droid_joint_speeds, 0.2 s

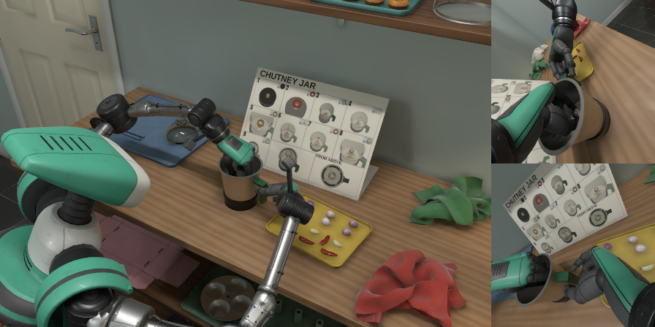R joints 104 45 -57 91 110 -61 57, 637 -35 94, -35 84 -41, 93 25 -28, 20, tips 15 23 124, 15 71 125, 7 43 74, -10 40 66, -21 39 59. L joints 137 42 -85 100 97 -68 5, 606 52 75, 12 7 -99, -58 81 -1, 7, tips 15 -31 124, 15 -61 125, 6 -45 63, -10 -43 56, -22 -42 51. Torso joints 36. Base. Camera 160 -889 878, 36 73 -58, 90 -44 0

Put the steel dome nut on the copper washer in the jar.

[-0.02, 0.00, -0.01, 0.00, 0.00, 0.01, -0.01, 0.79, 0.000, 0.000, 0.000, 0.000, 0.000, 0.000, 0.000, 0.000, 0.000, 0.000, 0.000, 0.000, 0.000, 0.000, 0.000, -0.38, -0.08, 0.33, -0.50, 0.84, -0.16, -1.91, 1.00, 0.000, 0.000, 0.000, 0.000, 0.000, 0.000, 0.000, 0.000, 0.000, 0.000, 0.000, 0.000, 0.000, 0.000, 0.000, 0.006, 0.000, 0.000, 0.00]
